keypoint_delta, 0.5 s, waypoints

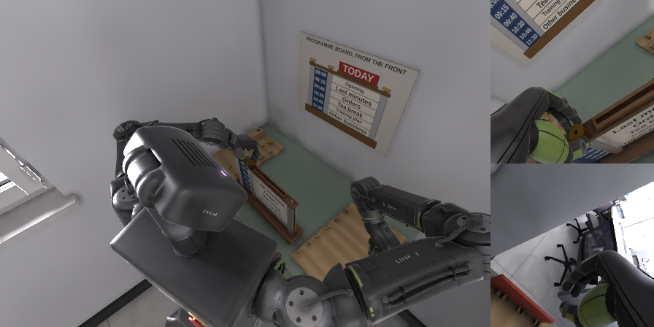R 292 800 304, -24 92 -30, 63 -8 -77, 13, tips 15 33 124, 24 61 125, 6 60 125, -10 40 66, -21 39 60. L -68 692 642, -1 100 0, -79 -1 -61, 16, tips 23 -31 124, 24 -64 126, 6 -61 124, -9 -40 61, -21 -40 55. Base. Camera 939, -9 73 67, 99 12 0

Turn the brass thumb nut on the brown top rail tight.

R501500500t500500500i500501500m500500500r500500500l500500500 L499500500492501519516500484t500502500i500498500m500499500r500500500l500500499 B500500500
